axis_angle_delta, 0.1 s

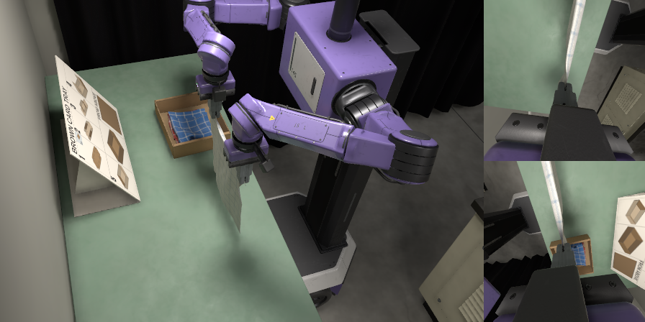R 399 15 270, 0 0 -100, 100 0 0, 2. L 397 254 268, 0 0 -100, -100 0 0, 2. Base. Camera 699 940 1185, -26 -60 -75, -94 32 7

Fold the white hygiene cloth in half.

right position: 0.2 0.0 -1.5; rotation: -0.16 0.11 -0.98 0.1; gripper: 0.3
left position: 0.2 0.0 -1.5; rotation: -0.35 -0.31 0.89 0.2; gripper: 0.3
base: 0.0 0.0 0.0
